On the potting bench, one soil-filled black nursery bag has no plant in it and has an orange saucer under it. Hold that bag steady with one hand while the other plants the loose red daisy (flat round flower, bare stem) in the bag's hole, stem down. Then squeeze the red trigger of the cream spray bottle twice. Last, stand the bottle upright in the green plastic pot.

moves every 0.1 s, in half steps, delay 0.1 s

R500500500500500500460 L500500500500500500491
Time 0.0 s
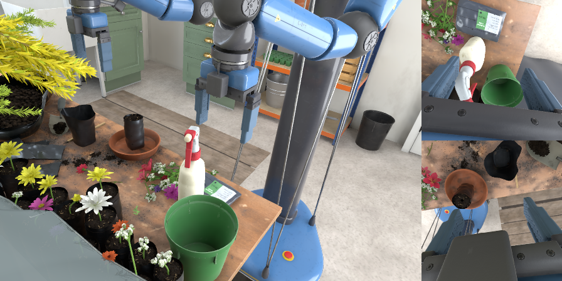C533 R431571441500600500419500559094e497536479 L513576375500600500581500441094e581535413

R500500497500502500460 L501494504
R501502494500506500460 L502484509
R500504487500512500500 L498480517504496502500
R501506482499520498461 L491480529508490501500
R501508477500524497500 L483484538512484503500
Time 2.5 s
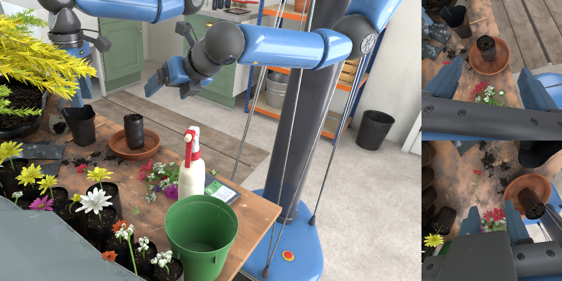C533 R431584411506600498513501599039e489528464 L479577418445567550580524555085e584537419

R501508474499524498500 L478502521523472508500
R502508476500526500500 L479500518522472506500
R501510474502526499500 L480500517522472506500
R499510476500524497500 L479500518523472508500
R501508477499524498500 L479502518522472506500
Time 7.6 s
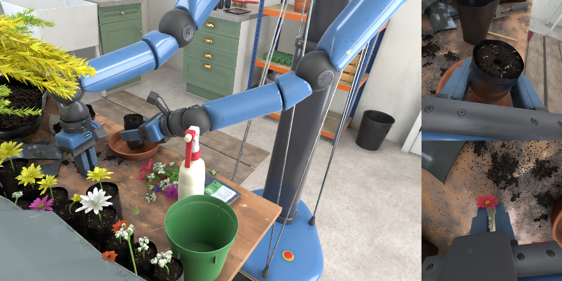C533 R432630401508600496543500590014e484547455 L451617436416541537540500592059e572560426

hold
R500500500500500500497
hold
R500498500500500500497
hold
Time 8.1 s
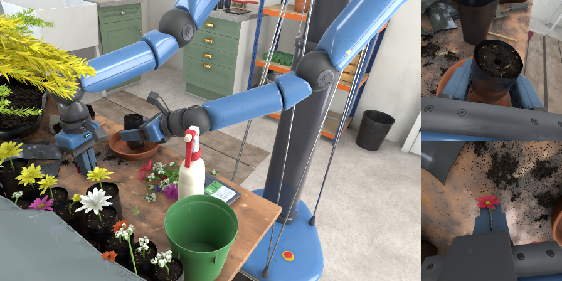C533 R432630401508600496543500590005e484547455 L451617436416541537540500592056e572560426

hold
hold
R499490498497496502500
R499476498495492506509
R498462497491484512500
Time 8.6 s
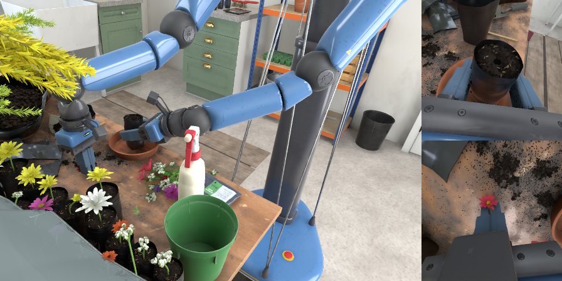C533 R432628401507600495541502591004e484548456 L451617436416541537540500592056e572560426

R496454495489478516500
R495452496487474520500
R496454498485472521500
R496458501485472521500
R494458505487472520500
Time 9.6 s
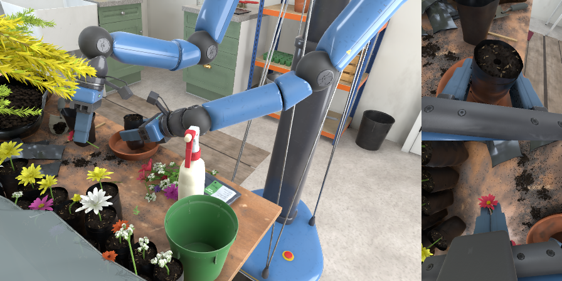C533 R430604403481592466487532594005e501564473 L451617436416541537540500592056e572560426

R500468520485474521500
R501470522487474520500
R502474523487472520500
R505476524485472521500
R508478524485472521500
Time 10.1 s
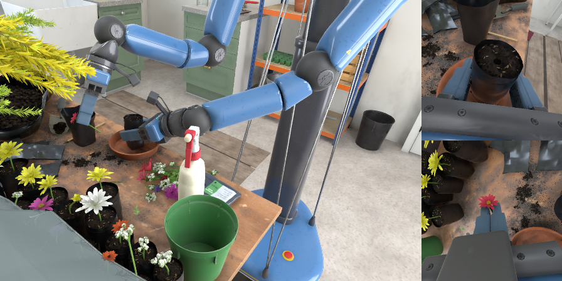C533 R430596409475582448456538581005e508568482 L451617436416541537540500592056e572560426

R510480527484472519500
R512482526484472519500
R515486526485472521500
R517490527487474520500
R519492526487474520500
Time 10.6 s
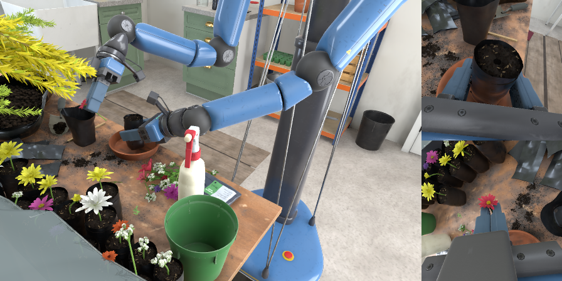C533 R434591416477568431429537560005e516571490 L451617436416541537540500592056e572560426

R521492525485472521500
R523492525485472521500
R525494524485472521500
R527496523485472521500
R528496521487472520500
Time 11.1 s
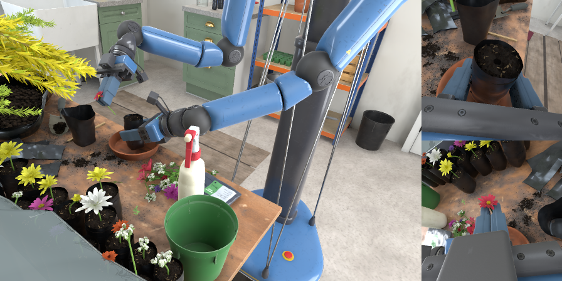C533 R440589423485554417410527534005e523572495 L451617436416541537540500592056e572560426

R527498520487472520500
R529500519485470521500
R529502519485472521500
R528504517486472518500
R526506515487472520500
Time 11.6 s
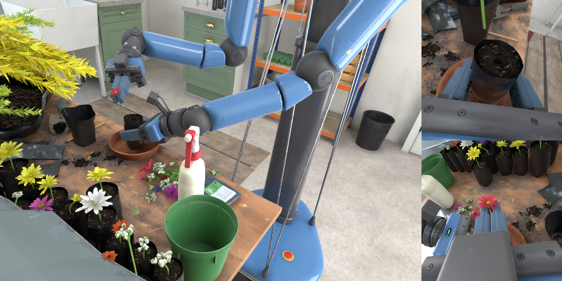C533 R448589429499540408401511506005e527572497 L451617436416541537540500592056e572560426

R524506515485472521500
R521508515485472521500
R520508513487472520500
R517506510489474518500
R513506508489476516500
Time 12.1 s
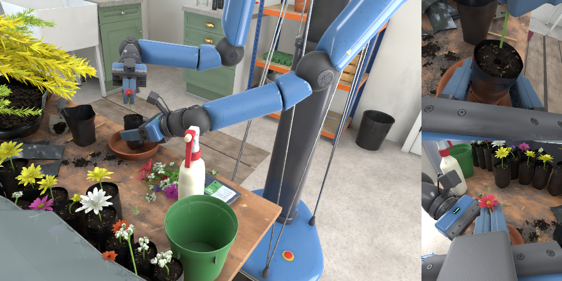C533 R454591432518529406403491479005e524572497 L451617436416541537540500592056e572560426

R509506506491484512509
R505504504495490506500
hold
R500500500
hold
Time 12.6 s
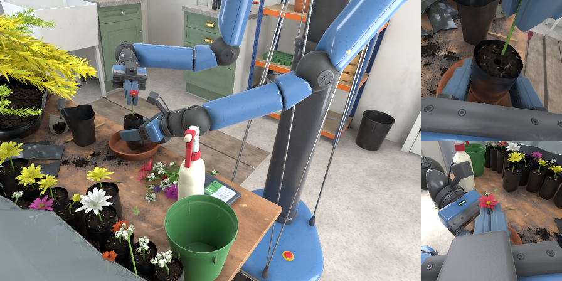C533 R456592433526526407406483469005e520571496 L451617436416541537540500592056e572560426

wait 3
R499502498498500501500
R500506497
R502512496
R500518497
R499524498
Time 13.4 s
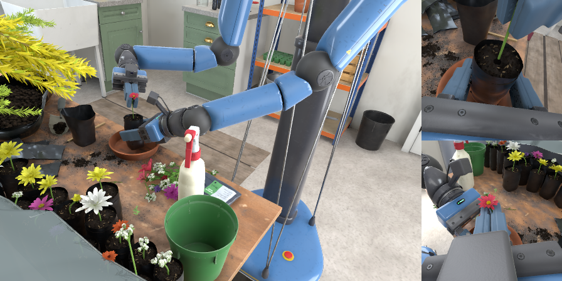C533 R456594433526525407407482469005e520571496 L451617436416541537540500592056e572560426

R500526500
R500522500
R500516500
R500508500
hold
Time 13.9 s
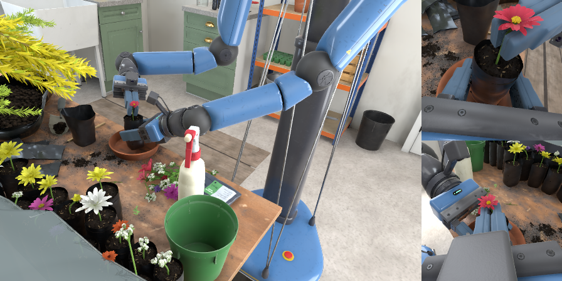C533 R456600433526525407407482469005e519571496 L451617436416541537540500592056e572560426

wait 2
R500500500499500498540
R500500500499500498540
R500500500500500500540
R500498500500500500540
R500498500500500500540
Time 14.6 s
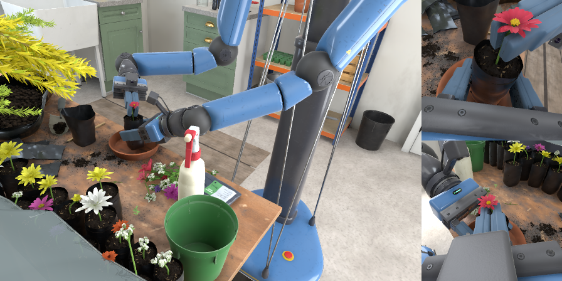C533 R456600433526525407406483469005e519571496 L451617436416541537540500592056e572560426

R501500502500500500540
R501500502500500500527
R500500500
hold
R499498508
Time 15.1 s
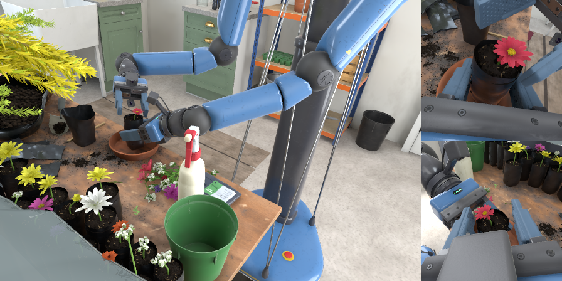C533 R456600433526525407406483469059e519571496 L451617436416541537540500592056e572560426

R494496519 L500500500500500500529
R489494536
R487492550
R484488559
R482484566
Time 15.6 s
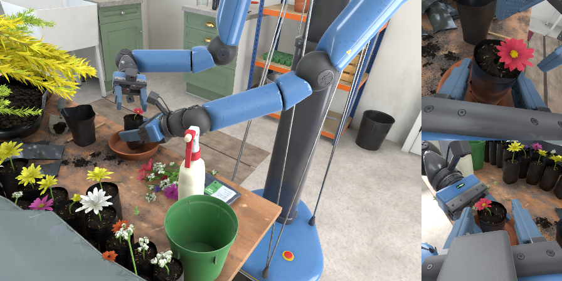C533 R454599440526525407406483469059e517571497 L451617436416541537540500592069e572560426

R482484563
R485484554 L501498502
R490488540 L510496497
R493492528 L521492492
R497494512 L539486481
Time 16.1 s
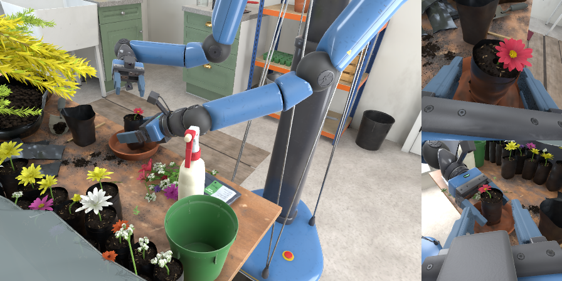C533 R449595456526525407406483469059e513570500 L452617436416541537540500592085e573561426

L554480472
L571476465501500502500
L579470459502498503500
R501500502 L584470455
L585470454501496502500
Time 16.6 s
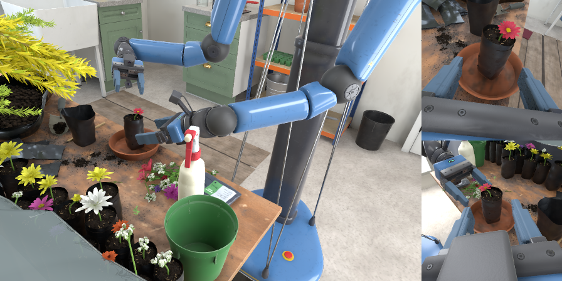C533 R449594457526525407406483469059e512570500 L468611428416540536539500592085e592569427

R500500500 L587472453502496503500
L587474453503494500500
L586472451503494500500
L584472452502494499500
L581470448503492498500
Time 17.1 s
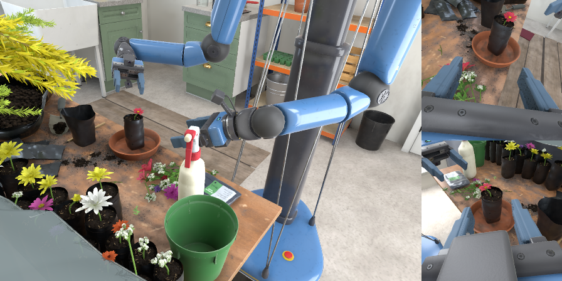C533 R449594457526525407406483469059e512570500 L492603414414539533535498594085e613572432

L577468443503490498500
L567464436502492496500
L556460428499494496500
L539460419499494496500
L524460412499496496500
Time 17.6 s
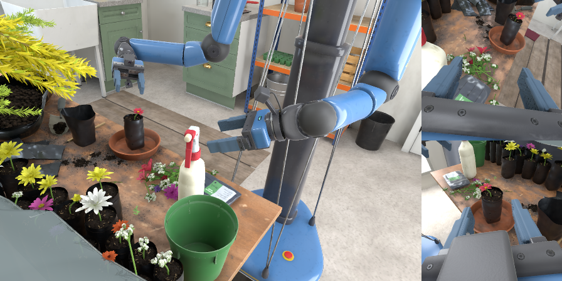C533 R449594458526525407406483469059e512570500 L512594398413541527528496596085e621572438

L509462408501500494500
L497468408501504492500
L488474417501504492500
L485480429502504493500
L487488452501504494500
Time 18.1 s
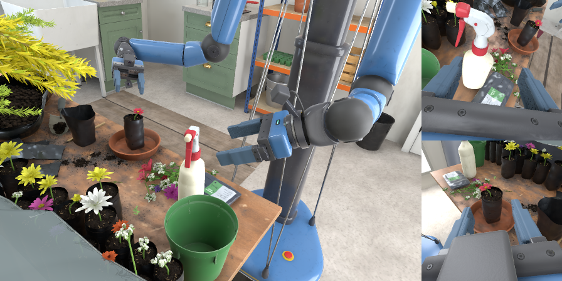C533 R449594457526525407406483469059e512570500 L514585374416547528528493596085e609571422

L491492472502502496500
L496494485
hold
L500500500
hold
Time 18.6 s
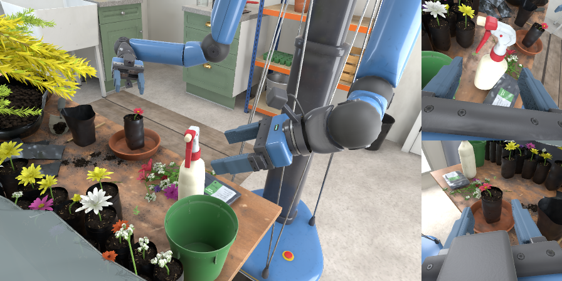C533 R449594457526525407406483469059e512570500 L512583366418548530530491595085e604569414

hold
L488510504499504498492
L473520510499506498500
L456528515500508500500
L443532517500508500500
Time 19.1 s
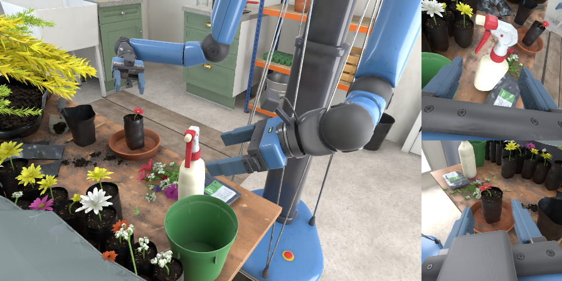C533 R449594457526525407406483469059e512570500 L510585367419549532532491594085e602569413

L443526520
L450518520498502501500
L465510513
L479504508
L491500504
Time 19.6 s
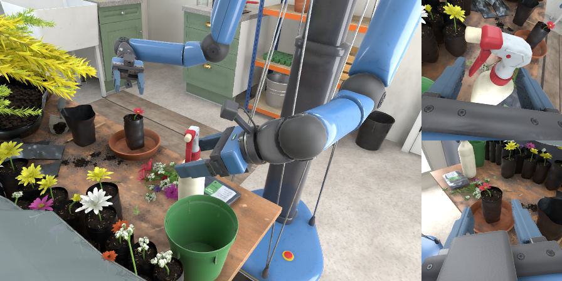C533 R449594457526525407406483469059e512570500 L496592372420549535536492593077e596567410

hold
hold
L500500500500500500483
hold
hold
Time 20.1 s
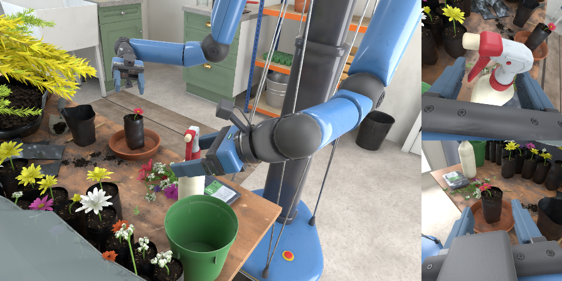C533 R449594457526525407406483469059e512570500 L494592372420549535536492593077e595567410

hold
hold
hold
L502500499500498500500
L502500499500494500500
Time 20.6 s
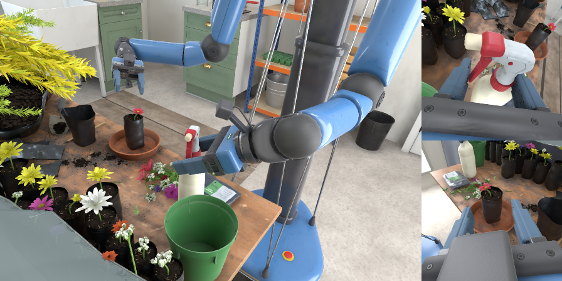C533 R449594457526525407406483469059e512570500 L494592372420549535536492593062e595566410

L502500499500488500500
L500500497500478500500
L503500498500470500500
L503500498500468500500
L505500496500468500500
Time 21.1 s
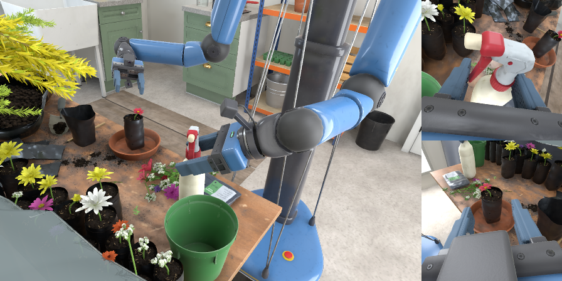C533 R449594457526525407406483469059e512570500 L495592371416549522520491598062e600569416

L504500495500466500500
L505500496500466500500
L505500496500468500500
L505500496500468500500
L504500499500468500500
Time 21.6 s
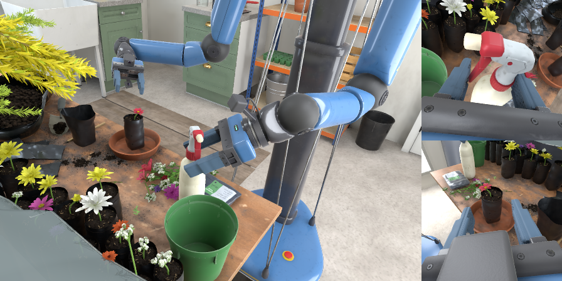C533 R449594457526525407406483469059e512570500 L496592370413549495489491599061e607571426

L504500499500468500500
L503500498500476500500
L503498498500484500500
L502498499501490502500
hold
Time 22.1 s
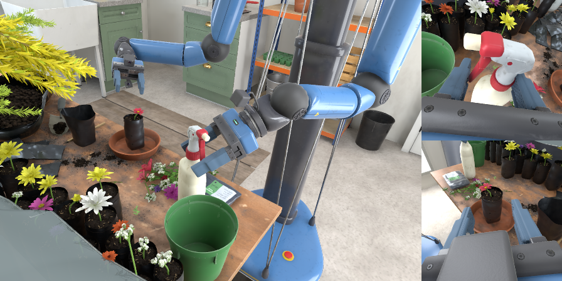C533 R449594458526525407406483469059e512570500 L497592370417549473465492593062e612572430

L500498500500500500500
L500498500500500500490
L500498500500500500490
L500498500500500500490
hold
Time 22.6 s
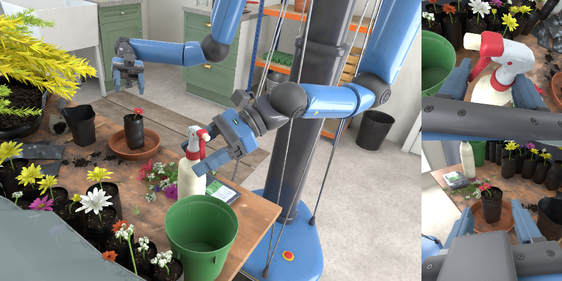C533 R449594457526525407406483469059e512570500 L497592370417549471463492593062e612572430

hold
L501500502500502500490
L501500502500502500490
L501500502500500500490
L500500500500500500490
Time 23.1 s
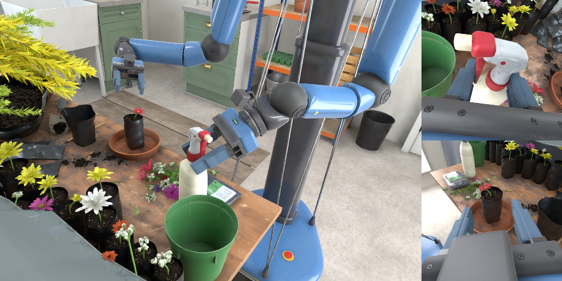C533 R449594457526525407406483469059e512570500 L497592370417549472464492593048e612572430

L500500500500500500490
hold
L502500499500500500490
L502500499500500500526
hold
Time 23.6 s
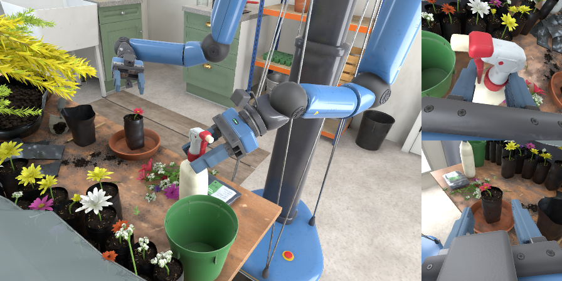C533 R449594457526525407406483469059e512570500 L497592370417549472464491593043e612572430

hold
hold
hold
hold
L500500500500500500460
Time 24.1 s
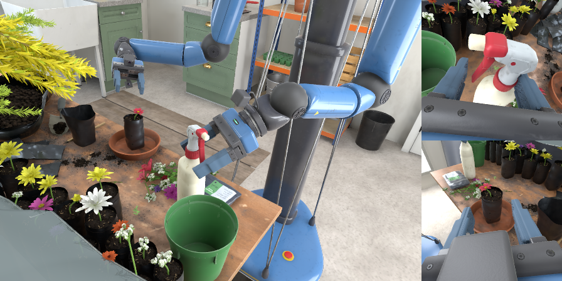C533 R449594457526525407406483469059e512570500 L497592370417549472464492593070e612572430

L500500500500500500460
L500498500500500500460
hold
hold
L500500500500500500460
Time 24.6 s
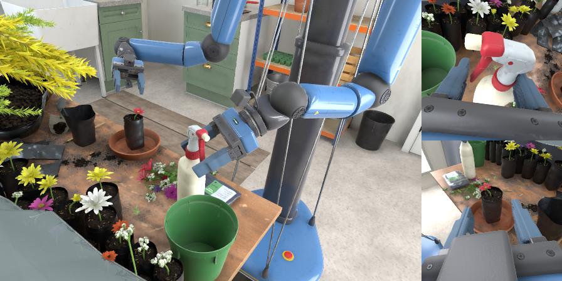C533 R449594457526525407406483469059e512570500 L497592370417549472464492593060e612572430

L500500500500500500490
L501500502500500500490
L500500500500500500490
L500500500500500500490
L500500500500500500490
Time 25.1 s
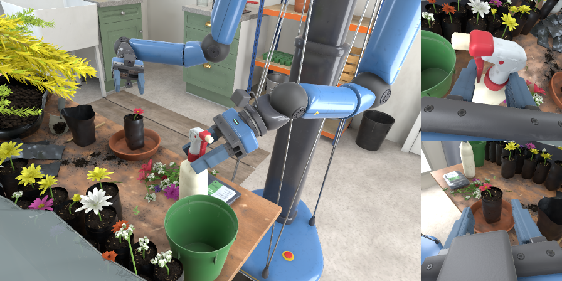C533 R449594457526525407406483469059e512570500 L497592370417549472464492593044e612572430

L500500500500500500490
L500500500500500500490
L500500500500500500490
hold
hold
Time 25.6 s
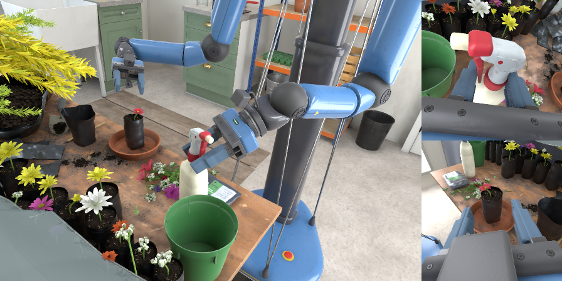C533 R449594457526525407406483469059e512570500 L497592370417549472464491593042e612572430

hold
hold
hold
hold
L500500500500500500537
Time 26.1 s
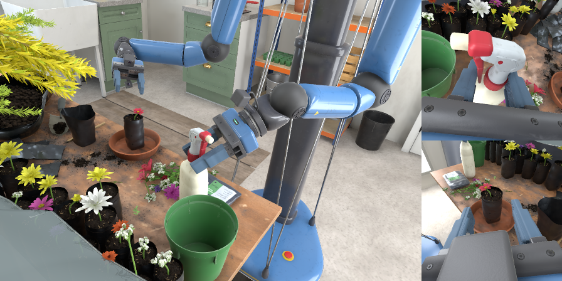C533 R449594457526525407406483469059e512570500 L497592370417549472464491593042e612572430

hold
hold
L500498500
L500504503499500498500
L496514508495500496500
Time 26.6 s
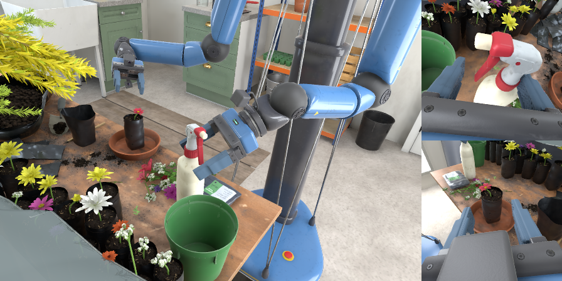C533 R449594457526525407406483469059e512570500 L497592370417549472464491593079e612572430

L492526513492500496500
L490536517489500496497
L492536516492500496500
L497530512496500495500
L498516504
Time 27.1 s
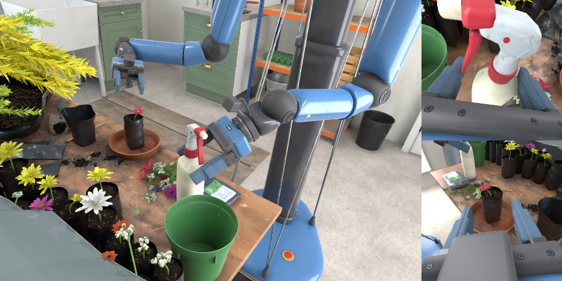C533 R449594458526525407406483469059e512570500 L495599373419550469463499593079e612572431

L498506501500500500500
hold
hold
L501498502500500500496
hold
